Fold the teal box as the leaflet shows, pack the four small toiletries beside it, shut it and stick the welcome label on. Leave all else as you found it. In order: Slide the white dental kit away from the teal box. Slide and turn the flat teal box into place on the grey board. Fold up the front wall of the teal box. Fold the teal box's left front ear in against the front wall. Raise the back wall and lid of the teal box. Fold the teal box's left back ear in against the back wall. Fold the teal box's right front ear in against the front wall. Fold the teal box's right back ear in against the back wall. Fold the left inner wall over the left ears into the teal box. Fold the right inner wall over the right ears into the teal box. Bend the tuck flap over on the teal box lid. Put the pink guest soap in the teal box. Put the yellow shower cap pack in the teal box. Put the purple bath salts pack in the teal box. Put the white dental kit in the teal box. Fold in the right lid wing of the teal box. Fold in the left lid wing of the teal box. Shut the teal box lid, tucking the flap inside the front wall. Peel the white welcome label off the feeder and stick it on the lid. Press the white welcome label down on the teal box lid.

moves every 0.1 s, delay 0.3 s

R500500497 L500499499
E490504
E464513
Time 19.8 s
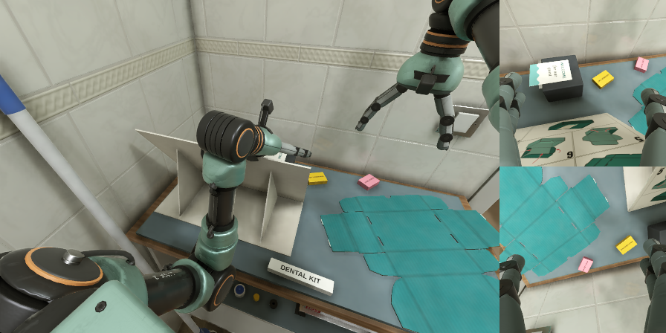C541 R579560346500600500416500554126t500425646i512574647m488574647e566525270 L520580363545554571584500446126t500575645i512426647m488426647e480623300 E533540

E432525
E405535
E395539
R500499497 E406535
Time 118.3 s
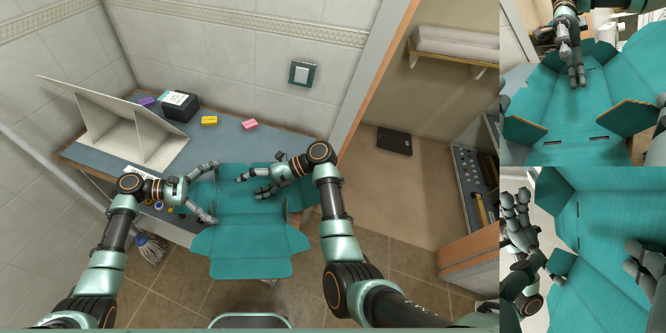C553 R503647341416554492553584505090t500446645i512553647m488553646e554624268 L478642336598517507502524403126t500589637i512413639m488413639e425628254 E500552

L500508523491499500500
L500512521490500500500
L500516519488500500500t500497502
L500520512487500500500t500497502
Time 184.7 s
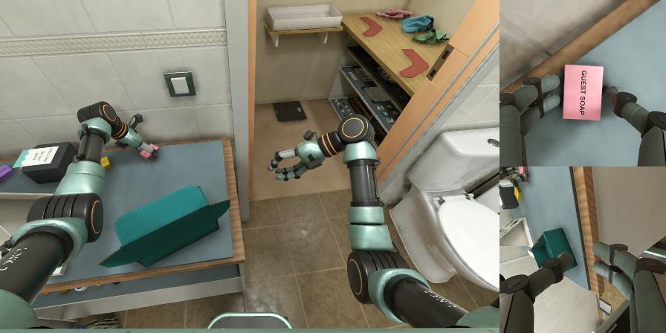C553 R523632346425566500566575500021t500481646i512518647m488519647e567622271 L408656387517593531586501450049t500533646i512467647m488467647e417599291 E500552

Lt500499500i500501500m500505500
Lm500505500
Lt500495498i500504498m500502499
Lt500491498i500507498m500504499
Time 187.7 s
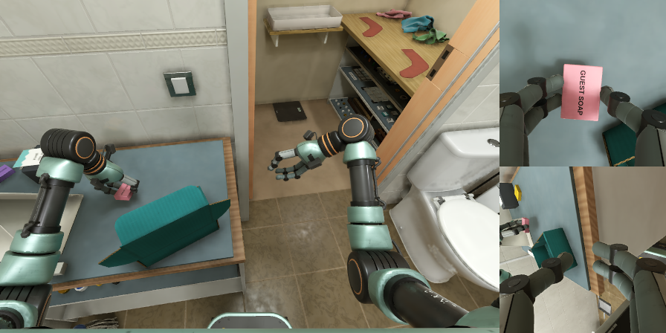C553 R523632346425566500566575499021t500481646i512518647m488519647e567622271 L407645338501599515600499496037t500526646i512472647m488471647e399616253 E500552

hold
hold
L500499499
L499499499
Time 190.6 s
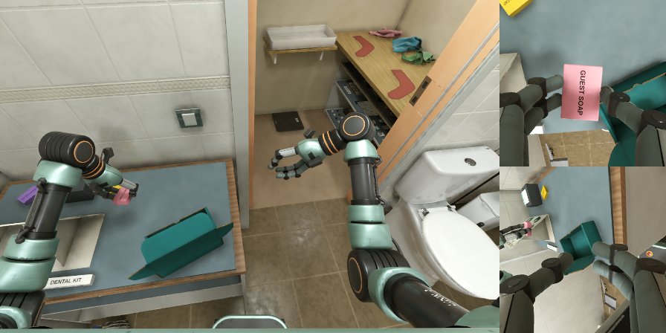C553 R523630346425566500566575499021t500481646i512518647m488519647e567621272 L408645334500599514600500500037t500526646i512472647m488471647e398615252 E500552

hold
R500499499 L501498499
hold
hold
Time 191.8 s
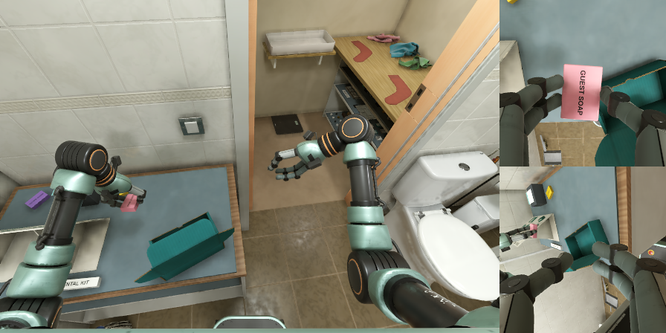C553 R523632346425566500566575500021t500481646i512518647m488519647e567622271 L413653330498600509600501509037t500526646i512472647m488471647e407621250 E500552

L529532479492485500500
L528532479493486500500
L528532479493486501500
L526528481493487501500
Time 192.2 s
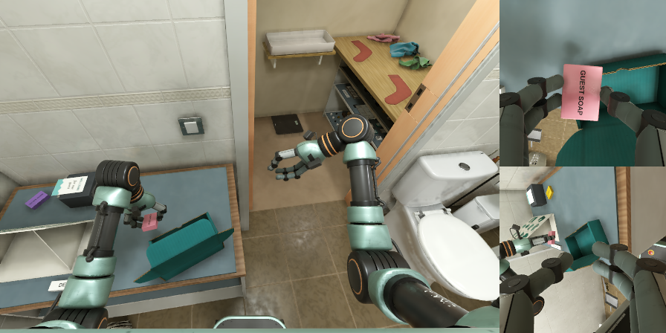C553 R523632346425566500566575499021t500481646i512518647m488519647e567622271 L424666322496600498596504527037t500526646i512472647m488471647e424628246 E500552

L516516488495492501500
L505504496
hold
hold
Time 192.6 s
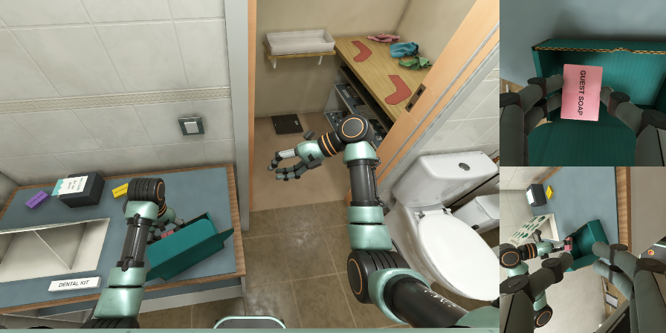C553 R523632346425566500566575499021t500481646i512518647m488519647e567622271 L437681312498599484587510548037t500526646i512472647m488471647e438631242 E500552

hold
L500501499
L500514498
L501527498
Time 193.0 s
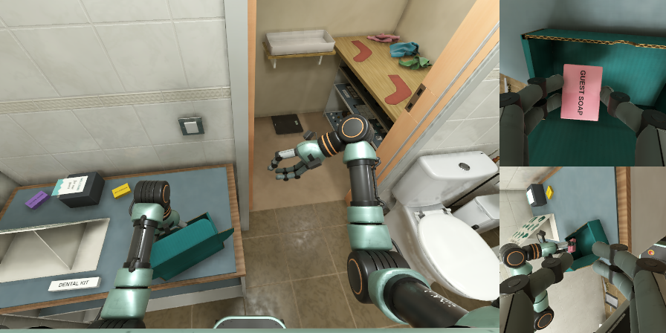C553 R523632346425566500566575499021t500481646i512518647m488519647e567622271 L438683312497598483586511550037t500526646i512472647m488471647e440631242 E500552

L501529498
L500525498
L500520498
L500516499
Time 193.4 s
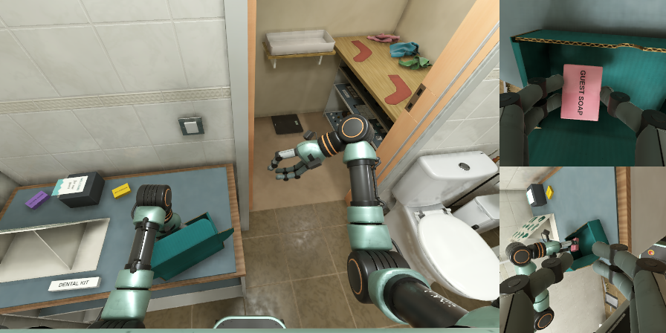C553 R523632346425566500566575500021t500481646i512518647m488519647e567622271 L438689311497598482586511550037t500526646i512472647m488471647e440631242 E500552

L501509500t500492498m500509498
L500504500
hold
hold
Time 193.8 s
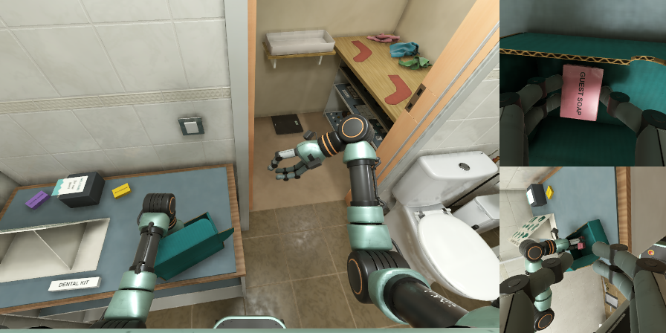C553 R523632346425566500566575500021t500481646i512518647m488519647e567622272 L438698311498598483586511550037t500525645i512472647m488470647e440631242 E500552

L500499500
L500499499
hold
hold
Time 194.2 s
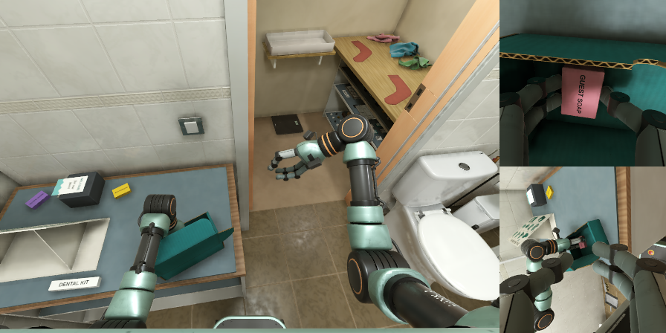C553 R523632346425566500566575499021t500481646i512518647m488519647e567622272 L438699311498599483586511550037t500526645i512472647m488470647e440631242 E500552

L500499499500500500500
hold
hold
hold
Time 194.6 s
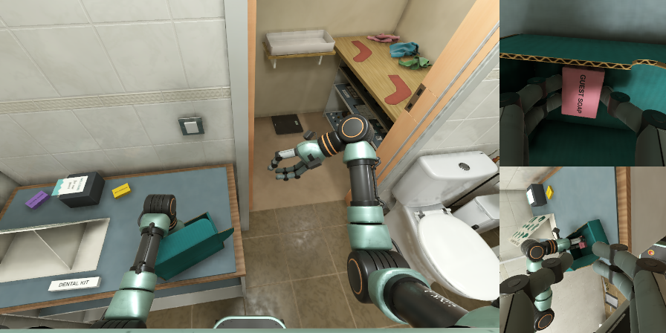C553 R523632346425566500566575500021t500481646i512518647m488519647e567622272 L439699311497599483586511550038t500526645i512472647m488471647e440631242 E500552

Li500509498
Lt500496499i500504499m500504499
Lt500501500i500499500m500499500
Lt500502500i500498500m500498500
Lt500503500i500497500m500497500
Lt500503500i500496500m500496500
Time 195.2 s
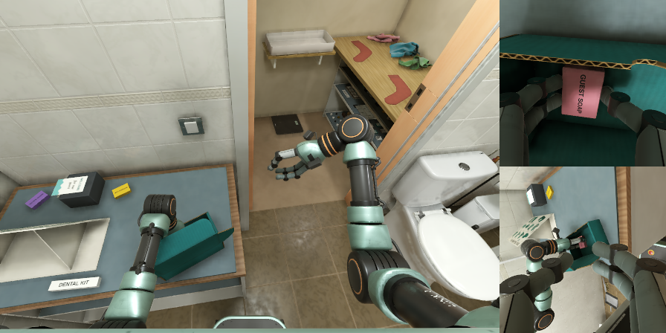C553 R523632346425566500566575499021t500481646i512518647m488519647e567622272 L439699311497599483586511550038t500526645i512472647m488471647e440631242 E500552

Lt500504500i500496500m500496500
Lt500504500i500498500m500499500
Lm500501500
L500494499t500502500
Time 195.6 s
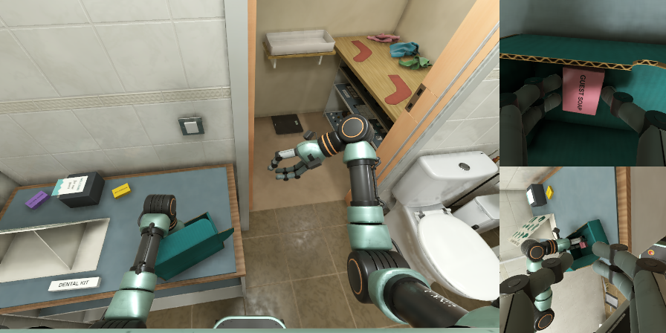C553 R523632346425566500566575499021t500481646i512518647m488519647e567622271 L439699311497599483586511550045t500530646i512468647m488467647e441631242 E500552

L500485499
L499472499
L496460500500501500500
L486458504500505500500
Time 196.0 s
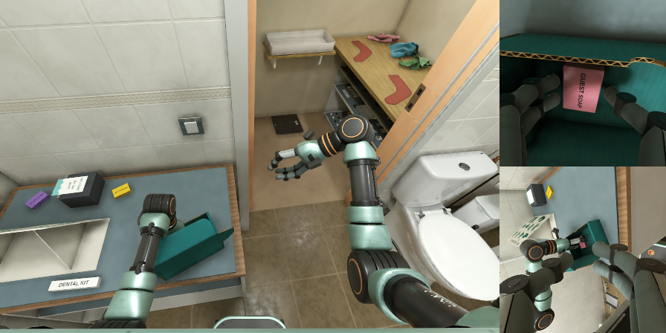C553 R523632346425566500566575499021t500481646i512518647m488519647e567622271 L439697311498599483586511550049t500533646i512467647m488467647e441631242 E500552

L473465509501511500500
L464471513501514500500
L460476514501515500500
L458477515502516500500
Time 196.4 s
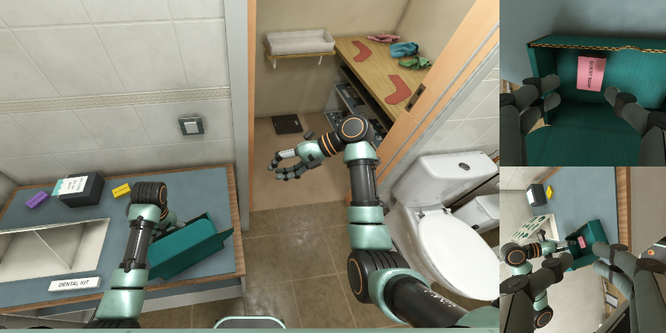C553 R523632346424566500566576500021t500481646i512518647m488519647e567622272 L436684312497599484587511547049t500533646i512467647m488467647e437631242 E500552

L458477514502516500500
L459477513502516500500
L459477514502516500500
L459478514502516500500
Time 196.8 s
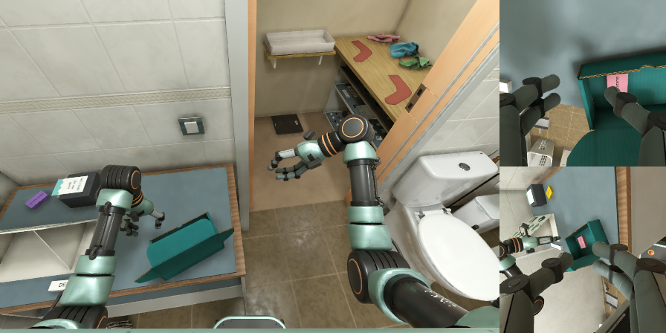C553 R523632346425566500566575499021t500481646i512518647m488519647e567622271 L417671319493599488597509524049t500533646i512467647m488467647e422628247 E500552

L459478515502516500500
L459477514502516500500
L460477514502516500500
L459478514502516501500
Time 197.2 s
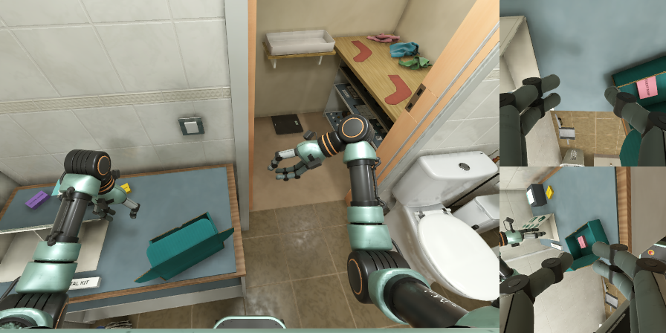C553 R523632346425566500566575499021t500481646i512518647m488519647e567622271 L399662326491599492600509500049t500533646i512467647m488467647e406620252 E500552

L459478514502516501500
L459477514502516500500
L460476514502516500500
L471482509502512501500
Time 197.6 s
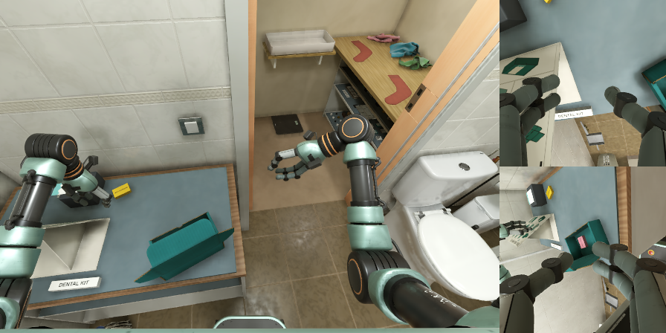C553 R523632346425566500566575499021t500481646i512518647m488519647e567622271 L383654332490599496597509479049t500533646i512467647m488467647e394610256 E500552

L488492503
L499498499
L502498499500500500500
hold
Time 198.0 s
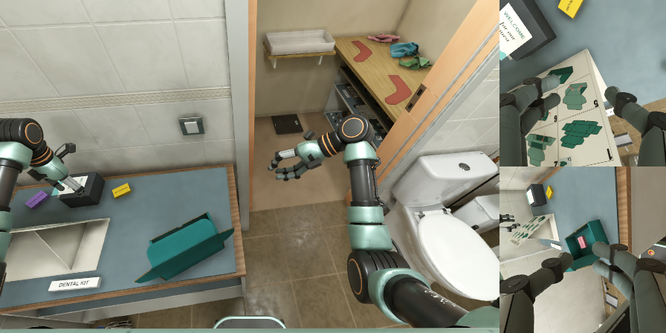C553 R523632346425566500566575499021t500481646i512518647m488519647e567622271 L367645338490599501591510459049t500533646i512467647m488467647e387602260 E500552

hold
L501500498 B499501494
B496504479
B492508461
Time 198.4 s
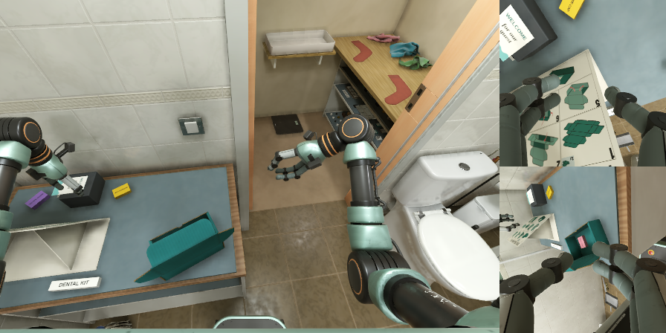C553 R523632346425566500566575499021t500481646i512518647m488519647e567622271 L366645338490599501590510458049t500533646i512467647m488467647e387601260 E500552

B489511448
B488512444
B490510453
B493507467
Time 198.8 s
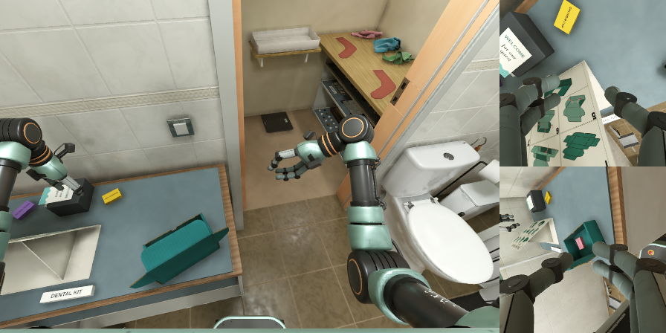C553 R523632345425566500566575499021t500481646i512518647m488519647e566622272 L366645338490599501590510458049t500533646i512467647m488467647e386601257 E500552

B498502487
hold
hold
hold
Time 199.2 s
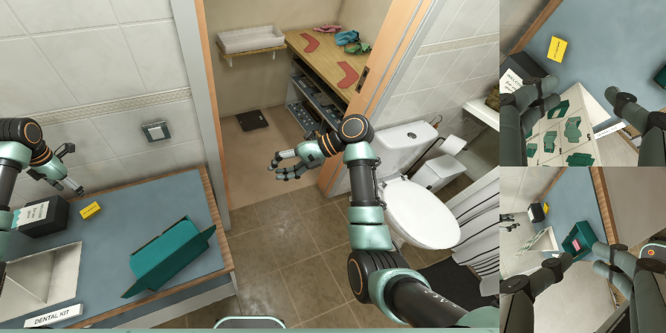C553 R523632346425566500566575500021t500481646i512518647m488519647e567622273 L366645339490599501590510458049t500533646i512467647m488467647e387602261 E500552

hold
hold
hold
hold
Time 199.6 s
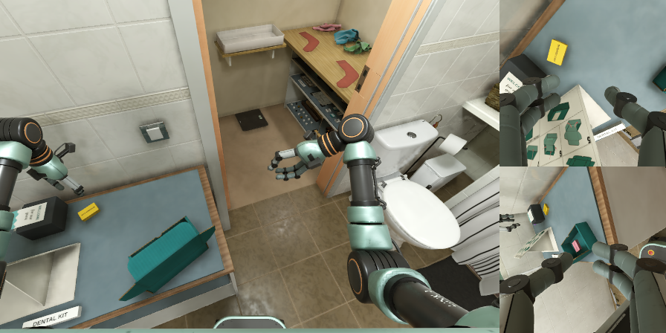C553 R523632346425566500566575499021t500481646i512518647m488519647e567622271 L366645338490599501590510458049t500533646i512467647m488467647e387601259 E500552

hold
hold
hold
R501502498e500503501 L501502498e501504502
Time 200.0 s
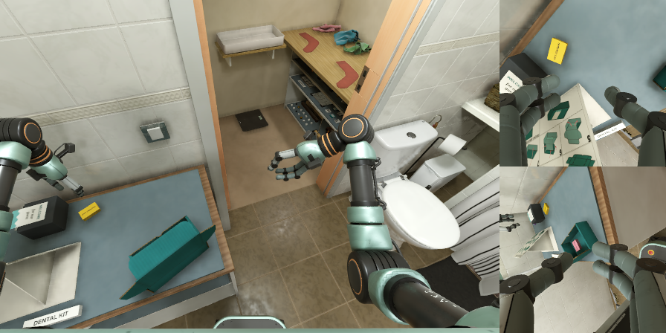C553 R523632346425566500566575500021t500481646i512518647m488519647e567622272 L366645338490599501590510458049t500533646i512467647m488467647e387601260 E500552

R501508498e500509501 L501507498e501510502
R501514498e500515501 L501514498e501516502
R501519499e500518501 L501518499e502520502
R501524499e500520500 L501523499e502522502
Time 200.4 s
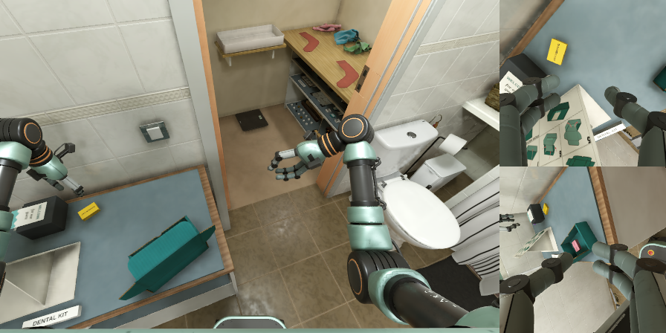C553 R523632346425566500566575500021t500481646i512518647m488519647e567621271 L366645338490599501590510458049t500533646i512467647m488467647e387601260 E500552

R501525499e500520500 L501524499e503522501
R501521499e500519501 L501521499e502521502
R501519499e500520501 L501519498e501521502
R501519499e500520502 L501518499e501521502
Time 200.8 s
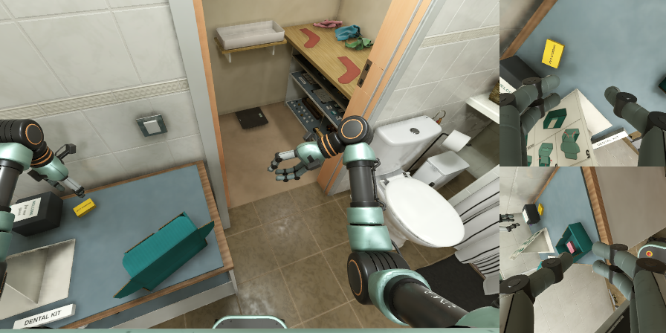C553 R523633346425566500566575499021t500481646i512518647m488519647e567621271 L366647338490599501590510458049t500533646i512467647m488467647e387601260 E500552

R501518499e500520502 L501518499e501521502
R501519499e500520502 L501518499e501521502
R501520499e500520501 L501519499e501521502
R501521499e500520501 L501519499e501521502
